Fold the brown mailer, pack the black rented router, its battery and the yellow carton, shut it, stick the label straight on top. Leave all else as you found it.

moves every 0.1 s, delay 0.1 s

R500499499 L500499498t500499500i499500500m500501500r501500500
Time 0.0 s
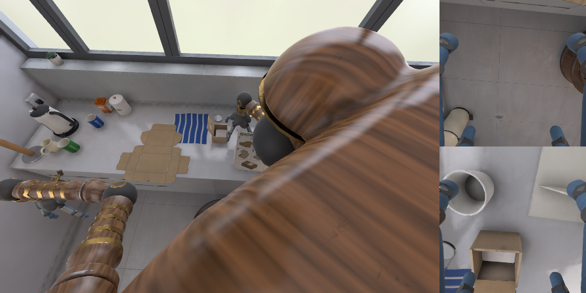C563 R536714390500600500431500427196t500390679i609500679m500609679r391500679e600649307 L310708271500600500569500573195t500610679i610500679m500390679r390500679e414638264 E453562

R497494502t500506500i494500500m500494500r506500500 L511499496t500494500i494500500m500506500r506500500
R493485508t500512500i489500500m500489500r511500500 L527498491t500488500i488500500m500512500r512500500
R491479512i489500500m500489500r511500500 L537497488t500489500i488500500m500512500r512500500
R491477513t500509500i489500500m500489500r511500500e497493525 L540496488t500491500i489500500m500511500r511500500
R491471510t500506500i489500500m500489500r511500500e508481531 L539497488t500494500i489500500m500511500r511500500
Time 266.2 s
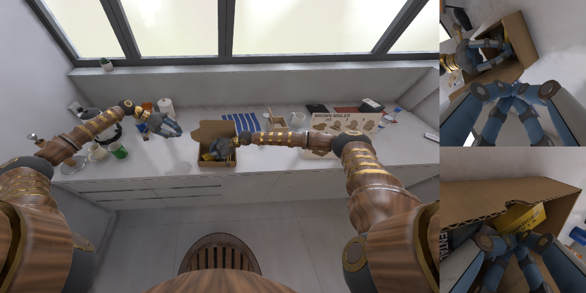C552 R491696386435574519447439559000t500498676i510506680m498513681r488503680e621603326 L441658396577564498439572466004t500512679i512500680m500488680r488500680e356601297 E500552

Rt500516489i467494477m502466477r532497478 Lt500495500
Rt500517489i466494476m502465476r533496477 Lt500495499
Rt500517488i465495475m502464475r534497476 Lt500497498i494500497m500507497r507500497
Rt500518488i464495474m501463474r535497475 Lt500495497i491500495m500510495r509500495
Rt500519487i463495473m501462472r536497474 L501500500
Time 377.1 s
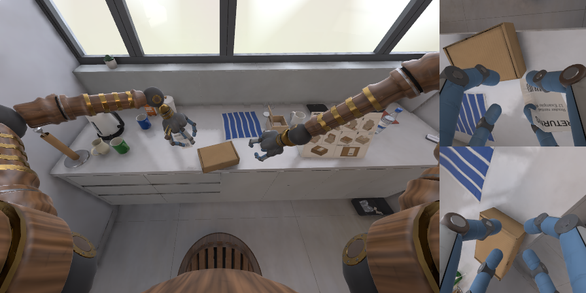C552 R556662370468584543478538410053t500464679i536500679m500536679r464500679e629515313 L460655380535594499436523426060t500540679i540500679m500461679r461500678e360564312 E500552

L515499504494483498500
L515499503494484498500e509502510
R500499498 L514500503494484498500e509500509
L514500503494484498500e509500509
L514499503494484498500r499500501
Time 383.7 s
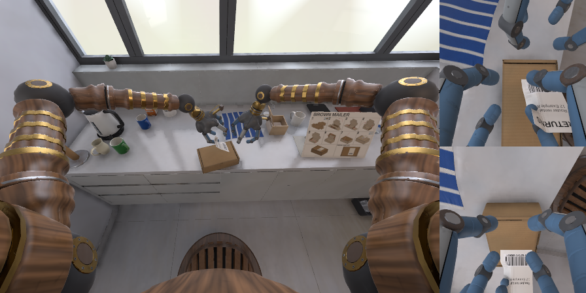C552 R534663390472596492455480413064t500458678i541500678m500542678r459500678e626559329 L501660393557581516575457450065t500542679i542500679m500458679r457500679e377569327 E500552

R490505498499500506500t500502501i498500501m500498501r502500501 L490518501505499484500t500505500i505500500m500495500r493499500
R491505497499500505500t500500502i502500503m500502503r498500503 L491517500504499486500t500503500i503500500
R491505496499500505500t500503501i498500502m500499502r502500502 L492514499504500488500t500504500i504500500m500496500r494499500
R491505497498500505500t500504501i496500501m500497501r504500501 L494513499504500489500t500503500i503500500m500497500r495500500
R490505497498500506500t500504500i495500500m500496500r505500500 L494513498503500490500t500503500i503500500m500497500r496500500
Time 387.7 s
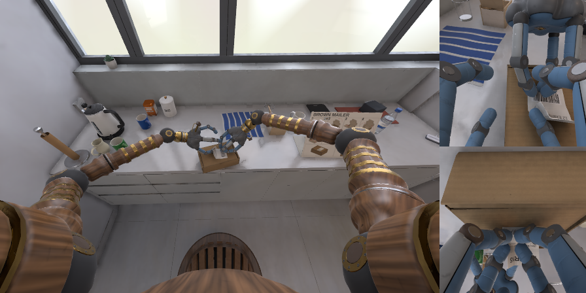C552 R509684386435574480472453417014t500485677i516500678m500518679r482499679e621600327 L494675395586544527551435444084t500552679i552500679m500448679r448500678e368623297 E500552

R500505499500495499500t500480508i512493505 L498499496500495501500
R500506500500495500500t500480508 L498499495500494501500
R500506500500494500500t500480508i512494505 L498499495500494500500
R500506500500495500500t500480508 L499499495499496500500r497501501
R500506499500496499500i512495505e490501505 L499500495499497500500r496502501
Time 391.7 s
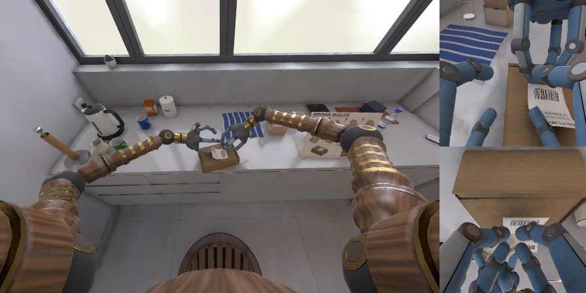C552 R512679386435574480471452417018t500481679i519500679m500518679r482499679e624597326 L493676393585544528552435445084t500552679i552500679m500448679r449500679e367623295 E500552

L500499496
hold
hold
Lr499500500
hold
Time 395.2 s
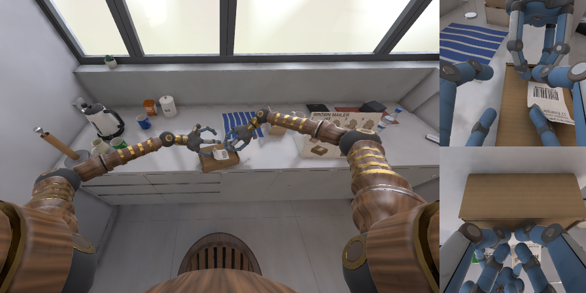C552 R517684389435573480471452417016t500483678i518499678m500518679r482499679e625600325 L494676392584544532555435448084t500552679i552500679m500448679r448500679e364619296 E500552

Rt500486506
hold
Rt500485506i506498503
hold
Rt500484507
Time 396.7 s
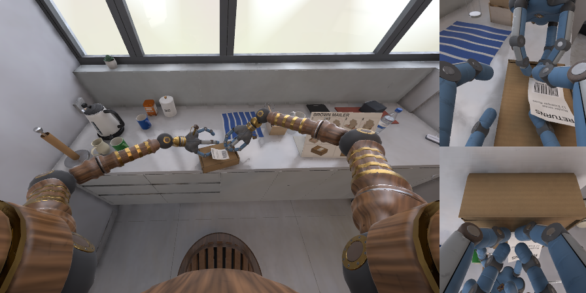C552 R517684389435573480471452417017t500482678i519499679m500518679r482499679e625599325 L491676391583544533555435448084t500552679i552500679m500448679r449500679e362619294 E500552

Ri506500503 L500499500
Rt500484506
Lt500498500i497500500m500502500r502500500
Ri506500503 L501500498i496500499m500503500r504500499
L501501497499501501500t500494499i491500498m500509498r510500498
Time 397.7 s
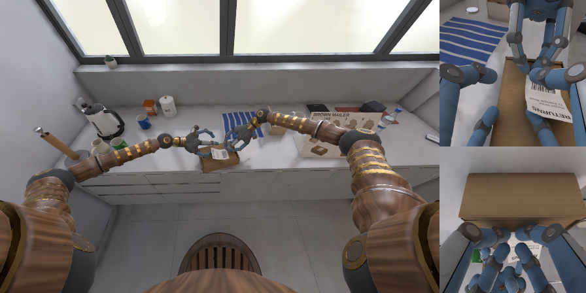C552 R517684389435573480471452417017t500482678i519500679m500518679r482499679e625600325 L491677389583547531556434450066t500544677i541500677m500458677r459500677e362617295 E500552

Rt500485507 L501501497499501500500t500498502i499500502m500501502r502500502
L501501497499501501500t500495500i496500500m500504500r503500500
L501501496499501501500t500497499i496500499m500504499r505500499
L501501496t500493497i490500496m500510496r511500496
L501501497498500500500t500495500i496500500m500504500r505500500
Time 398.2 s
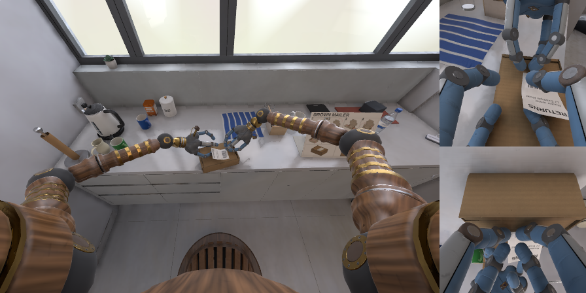C552 R517684389435573480471452417016t500483678i519501679m500518679r482499679e625599325 L491678387583548529556434450057t500539678i537500678m500462678r464500678e362617295 E500552

L501502497498500501500t500497501i497500501r503500501
L501502497499501501500t500499502i500500502m500500502r501500502
Rt500485506i505499502 L501501496499501500500t500496501i497500501m500503501r503500501
L501501497t500495500i495500500m500504500r505500500
L501501497499500501500t500494500i495500500m500505500r505500500
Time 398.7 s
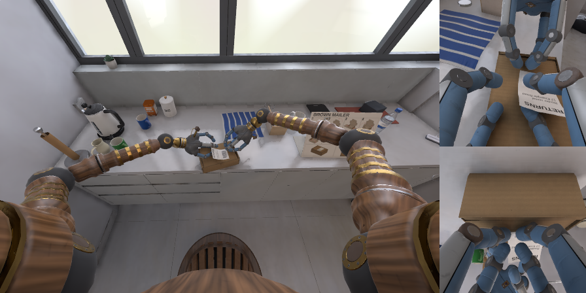C552 R517684389435573480471452417016t500483678i519501679m500518679r482499679e625599325 L491679386583549527556433451046t500532679i533500679m500466679r469500679e362617295 E500552

L501501497498501501500t500494500i495500500m500505500r506500500
Ri505498502 L501501497t500495500i495500500m500504500
L501502496499501501500t500494500i495500500m500505500r506500500
L501502495t500495500i495500500m500505500
L502501495499501501500t500495500i495500500m500505500r504500500
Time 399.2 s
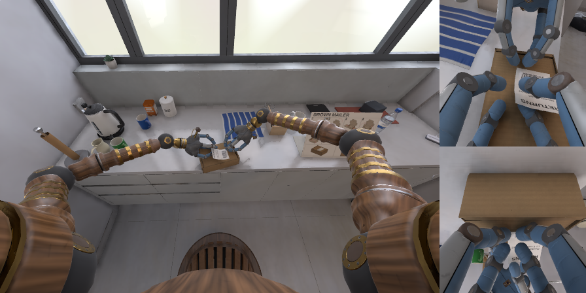C552 R517684389435573480471452417016t500483678i519501679m500518679r482499679e625599325 L492680384582551525556433452031t500524679i525500679m500473679r477500679e362615296 E500552

L503500493500502501500i495500500m500505500
Ri504498501 L504500491501503501500t500497500i495500500m500505500r503500500
L504501491502503502500t500497499i497500499m500502499r504500499
Ri504497501 L504501491502503502500t500494497i493500496m500507496r509500496
Rt500485506 L504500490503503501500t500499499i498500499m500501499r502500499
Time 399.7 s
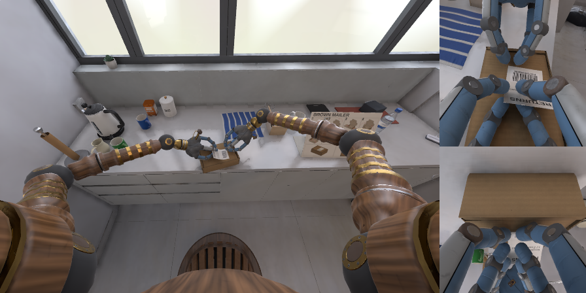C552 R517684389435573480471452417016t500483678i520501679m500518679r482499679e625600325 L494681380582553522555435448019t500518678i519500678m500479678r482500678e362614297 E500552

L504500490504503501500t500497499i495500498m500505499r505500498
L504500490504504501500t500501502i502500502m500498502r498500502
L503500491504504501500t500498501i498500501m500502501r501500501e500499500
Ri503497502 L501500494t500497501m500502502r502500502e500499501
L500501497t500495500i497500501m500503501r504500501e501502500
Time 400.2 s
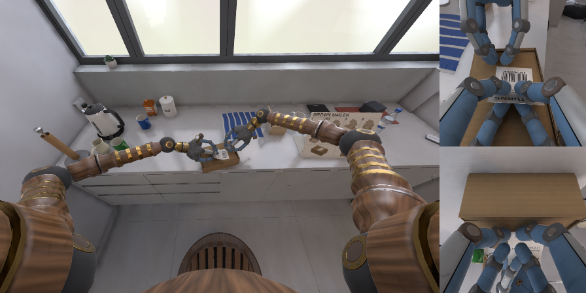C552 R517684389435573480471452417016t500482678i519500679m500518679r482499679e625599325 L495681375583552521553440441013t500515679i516500678m500482679r485500679e361614296 E500552

Lt500495500i496500500m500504500r505500500e502504500
Lt500495500i495500500m500506499r506500499
Rt500485505 Lt500500499i497500500r507500499
L500500500t500501500i500500499m500505500r502500499
Ri503497501 L500500501500499500500t500501499i501500499m500505500
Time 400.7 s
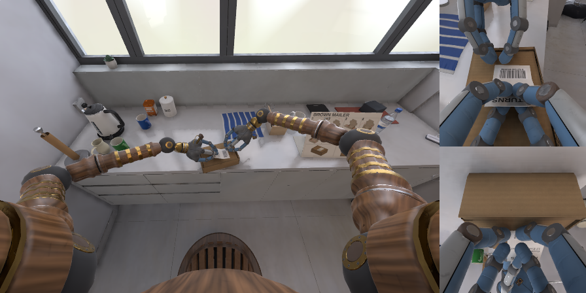C552 R517684389435573480471452417017t500482678i519500679m500518679r482499679e625600325 L495681375583552521553439441007t500513679i514500680m500487679r488500681e361614296 E500552

Rt500486506 L499499502500497500500m500503500
L498499502500496500500t500495497i491499496m500507495r511500495
Rt500491504i501498500m500499499r501501499 L498499502500496500500t500491496i486499494m500511492r516500492
Rt500499501i495500498m500495497r506501497 L499498502500496500500t500491495i485499493m499512491r517500491
Rt500504498i490500495m500490495r510500495 L499499502500497500500i488499494m499512493
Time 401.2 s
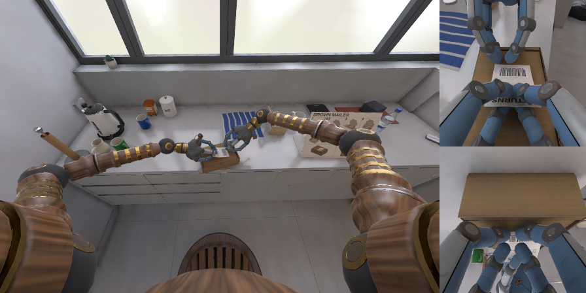C552 R517684389435573480471452417015t500482677i518500678m500517678r483500678e625600325 L494681377581552526557439445003t500511678i512500678m501489678r490500679e360611297 E500552

Rt500506497i487500493m500487493r513500493 Li488500493m499513492
Lr516501491
Rt500494505i507500504m500507504r493500504
Rt500492506m500508504 Lt500492496i487499493m499514492
Rt500491506 Lt500492495r517500490
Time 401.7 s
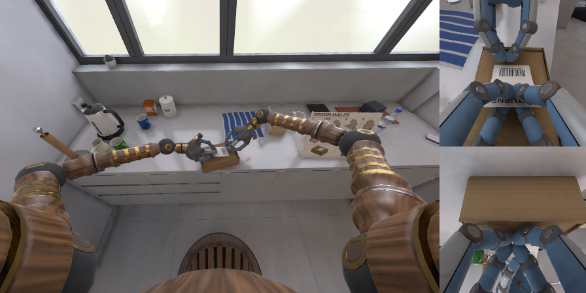C552 R517685388435574480471452417009t500486676i514500677m500515678r485500678e625600324 L493681377581552527557439445003t500511678i511500678m501489678r490500679e359610296 E500552

Rt500490505i505500502r496500501 Lt500491495
Rt500490505i505500502 Li487499492m499515491
Rt500489505i505500502 Li486499492r518501489
Rt500488506i506500503 L500500500500499501500
Rt500487506 Lr519501489
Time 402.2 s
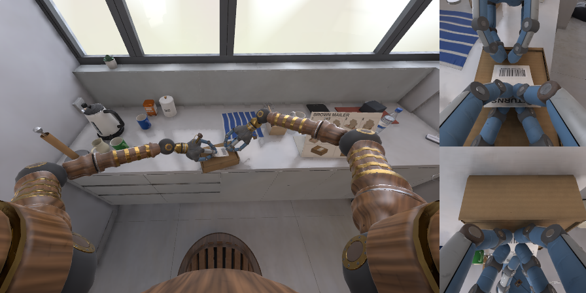C552 R517684388435574480471452417014t500485677i516500678m500519679r481500679e625600325 L493681377580553527558439446003t500511678i511500678m501489678r490500679e359609297 E500552

Rt500487506i506499503 Lt500490494i486499491m499516490r519500488
Rt500486506i507499503 Li485499491
Rt500485506 Lm498517490r520500488
Lm498517489
R499501499t500484506i507499503 L501500500500501500500r520501487
R499498499
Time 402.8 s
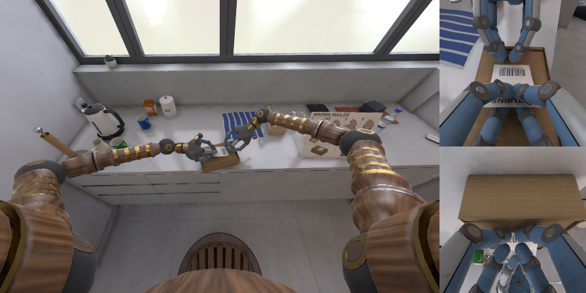C552 R517684388435574480471452417016t500484678i518500678m500519679r481500679e625599325 L493681378580553527558440446003t500511678i511500678m501489678r490500679e359609298 E500552

R499494499t500485506 L500500499500501500500
R499492499 L500499499500502500500
R496491498t500492504i497500499 L501499499
R492492496t500497502i496501498e496493505
R487493495t500505498i495501498
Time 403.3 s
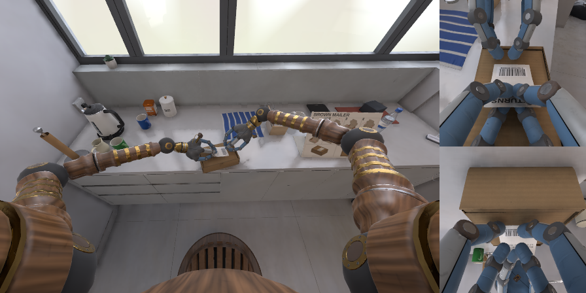C552 R515680387435574480471452417030t500469684i522500680m500519679r481500679e625597325 L493682377581553525557439444002t500511678i511500678m501489678r490500679e360611296 E500552

R483495494t500511496
R484499494t500510495
R490504496t500507497
R496507497
R499508498
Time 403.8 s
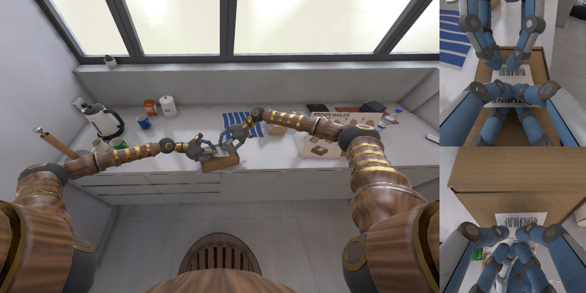C552 R509680386435574480471452417019t500480679i519500679m500519679r481500679e623598327 L494682377581553525557439444002t500511678i511500678m501489678r490500679e360611296 E500552

R500507499 Li485498491r521500486
R500506499
R500506499
R500506499e495502502
R500507498
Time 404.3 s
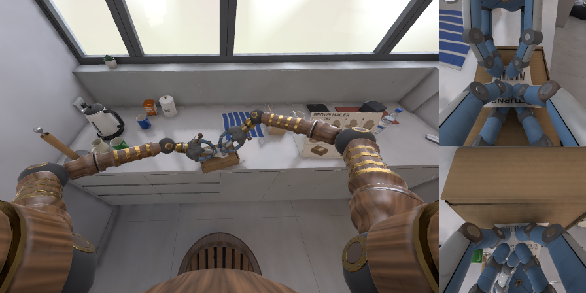C552 R508684386435573480471452417015t500484677i518501679m500519679r481500679e621599327 L494682377581553525557439444002t500511678i511500678m501489678r490500679e360611297 E500552

R500509498t500496502i502498501
R500509497t500494503
R500508497t500491505i505496502
R499507497500500499500t500489506i506495503
Rt500488506i507494503
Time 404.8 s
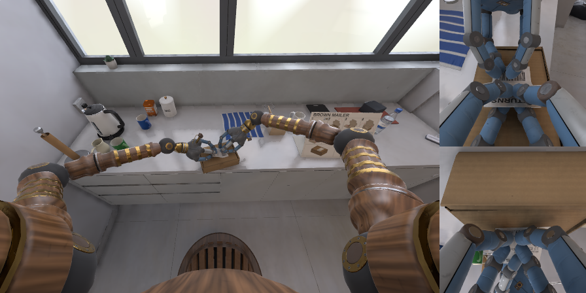C552 R508685386435574481471452417011t500488675i514504676m500519679r481500679e621600327 L494682378581553525557439444002t500511678i511500678m501489678r490500679e360611297 E500552

Rt500486507i508493504
Rt500485508i509492505
Rt500483508i510492505
Rt500482509i511491505
Rt500481509i511491505
R500509498t500480509i512491505 Lt500484490i476498485m498526482r531501478
R500510498t500479509i513491505 Lt500478485i468498477m498534474r538501470
R499511498t500478510i514490506 Lt500489493i483499489m499518488r521500486
Rt500477510i515490506 L500498500t500501500i501500500m500499500r499500500
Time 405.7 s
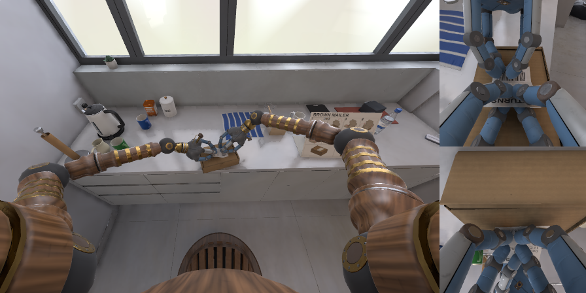C552 R508685387435574481471453417012t500487676i515502677m500519679r481500679e621600327 L494682378581553525557440444002t500511678i511500678m501489678r491500679e360612297 E500552

Rt500475510i515489506 L500497500t500502500
Rt500474510i516489506 L500497500t500502500i502500500m500498500r498500500
Rt500473511i517489507 L499497499t500500499i500499500m500500499r500500499
Rt500472511i518489507 L499497499t500501500i501500500r499500500
Rt500472511 L497497499t500505500i505500500m500496499r494501499
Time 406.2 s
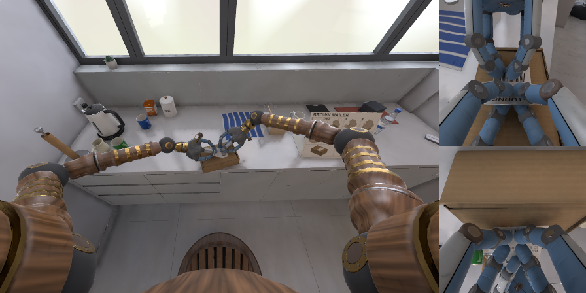C552 R508685387435574481471452417013t500486676i515501677m500519679r481500679e621600328 L493681378581553525557440444008t500513678i513500679m500486679r487499680e360611298 E500552

Rt500471511i519488507 L496497498t500510501i510500500m500489500r486502499
Ri520488508 L495498497t500505501i505500500m501493500r491502498
Rt500471511i521488508 L493498497t500507501i507500501m501490500r488503498
R500512499t500471511i522488508 L491498499m502493499r493502498
Rt500471511 L489498499i504500500r498500500
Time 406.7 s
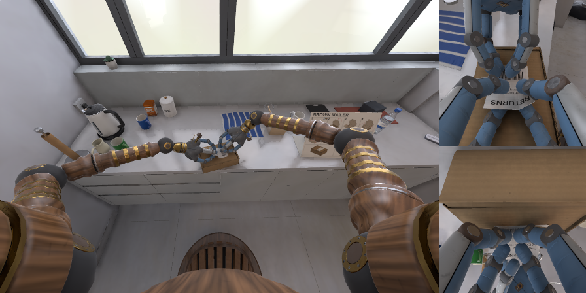C552 R508685387435574481471452417015t500485676i515500677m500519679r481500679e621600328 L492681377581553525556439444031t500523679i522500679m498472680r473500677e358612296 E500552

Rt500471511i523489508 L486498500r502500502
Rt500470511 L485498499m503504497
Ri524489508 L482497498m502507496
L479496497500499503500m500509495
Ri525489509 L477494497499498505500m498511494
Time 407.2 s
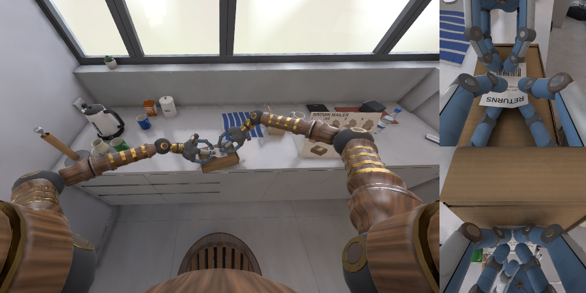C552 R507684387434573481471452417016t500483677i517500678m500519679r481500679e620600328 L487680375581553524556439444038t500524679i524500679m503467682r475500679e356613291 E500552

L477494496499498506500m498512493e487469504
Ri523490508 L486496496499500505500m499504500
Rt500473510 L496499499m499500502
Rt500474510
hold
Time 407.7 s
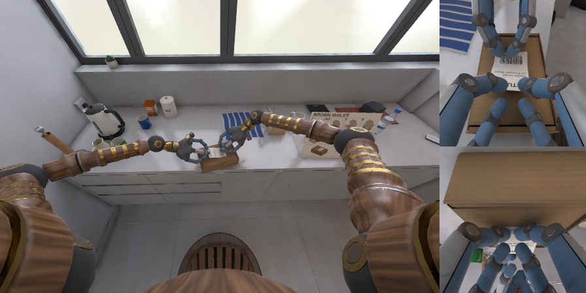C552 R508684387435573481471453417017t500482678i518500679m500519679r481500679e621600328 L481679374578558524560442445029t500524679i524500679m500476678r475500679e353604292 E500552

Rt500474509
Rt500474509i524490508
hold
Rt500475509 L502499500
hold
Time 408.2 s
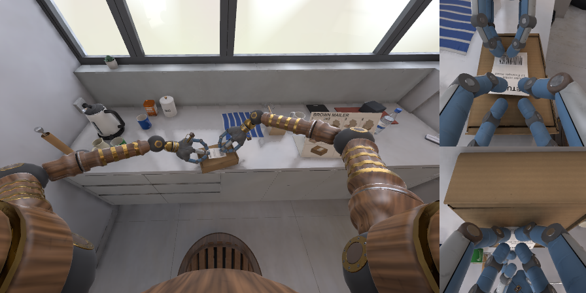C552 R508684387435573481471453417017t500482678i518500679m500519679r481500679e621600328 L481679374578558524560442445029t500524679i524500679m500476678r475500679e353603292 E500552

Ri524491508
Rt500476509 L501500500
hold
L502500501500500501500t500498500i499500501m500501501r502500500
R502513498t500476508 L505497505499500503500t500496498i496500498m500504498r506500497
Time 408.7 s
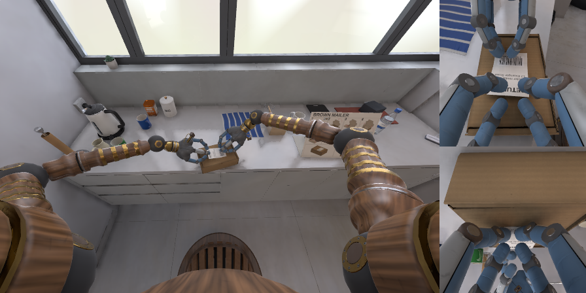C552 R508684387435574481471453417017t500482678i518500679m500519679r481500679e621600328 L481679375577559524561442445029t500524679i524500679m500476679r475500679e353603293 E500552

R502512498t500477508 L510494509498501506500t500498500i498500500m500502500r503500500
R502510498 L512496511498501508500t500497499i495500498m500505498r506500498
R502509498i525492508 L512499511498501508500t500492496i487500494m500513494r512500494
R502508498 L511503509498500507500t500498501i498500501m500502501r502500501
R502507498t500479508 L510505508499500506500t500495497i493500496m500507496r508500496
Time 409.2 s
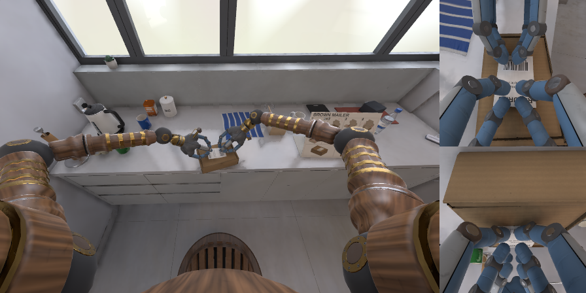C552 R508684386435574480471452417019t500481678i519498679m500519679r481500679e621600327 L487679380569570520567449447013t500517677i515500676m500485676r485500676e360590308 E500552

R502507499t500480508i524493508 L508506505499500504500t500504503i505500504m500494504r495500504e513492517
Rt500481507i523494508 L504507503t500497498i496500498m500504498r504500498e509496511
Rt500482507 L502508501t500491495i487500493m500513493r512500493e506504505
Rt500483507i522495508 L501508499t500500501i500499500m500499500r499500500e503507501
Rt500484506 L501507499t500504503i507500504m500494504r493500504e503506501
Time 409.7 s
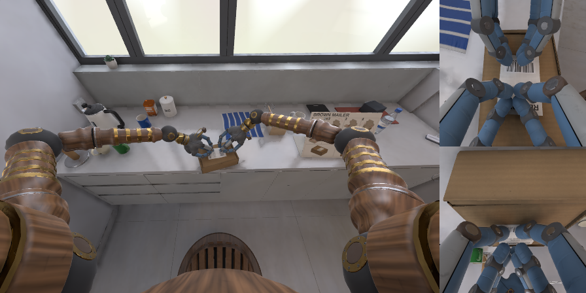C552 R508683386435574480471452417020t500480679i521498680m500519679r481500679e622599327 L488682381567571520568450447006t500514675i511501674m500488674r489501674e364588313 E500552

Rt500485506i521496507 L501506499e503506501
L501505499500500501500e502507500
Rt500486505i520496506 L500505500m499497502e503507501
Rt500487505i520497506 L501505500t500501500m499496502r497499501e502504501
Ri519497506 L501503499m498494502
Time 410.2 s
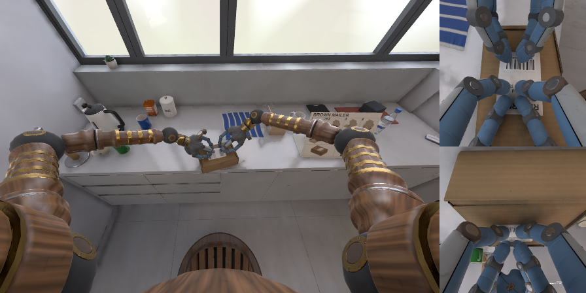C552 R508683387435574481471452417019t500480679i521499680m500519679r481500679e621600328 L488685381567572520569450447014t500519679i519500679m501485677r484502678e364590313 E500552

Rt500488505 L501498499m498493503r495497502
Ri518497506 L501493499m497492503
Rt500488505 L501490499m498493503r495498502
Rt500489505i517497506 L502489497m499498501r499500500
L503493492m501502499r501501499
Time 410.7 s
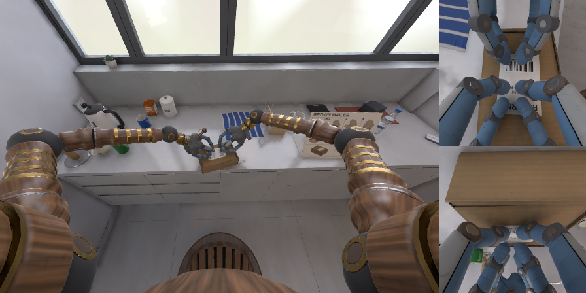C552 R508683386435574481471452417019t500481679i521500680m500519679r481500679e621599327 L489681380567572520569450447022t500519679i519500679m499478680r479499680e363587313 E500552

L504497488m501503499r502501499e500496501
Rt500489505i516497506 L504500487e500496501
Rt500490505 L504502488e501500501
Ri515497505 L503505493e501505500
L502507497e502506501
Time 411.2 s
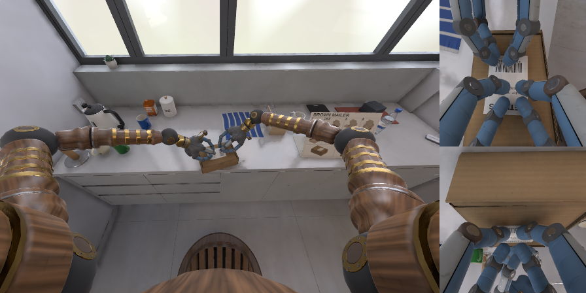C552 R508683387435574481471453417018t500482679i521500680m500519679r481500679e621599327 L490682375567572520569450447019t500519679i519500679m500480679r481500679e363586313 E500552

L501507499e502505501
Ri514496505 L501506499e502505501
L501505499e502504501
R501507497i513495505 L501505499
R501505497t500490504 L501504499
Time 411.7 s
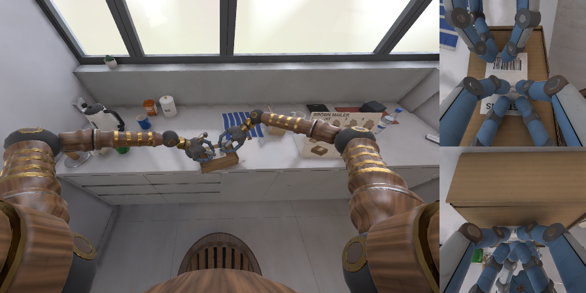C552 R508684387435574481471453417017t500482679i521501680m500519679r481500679e622599327 L490684375567572520569450447017t500519679i519500679m502483678r482501678e363587313 E500552

R501502497i512495505
R501499498 Lm497496502
R502497498i510497504e499497502 Lm497495503r497497502
R502495498t500494502e500495502 Lm496494503
R502493498t500497501i506499502e501497500
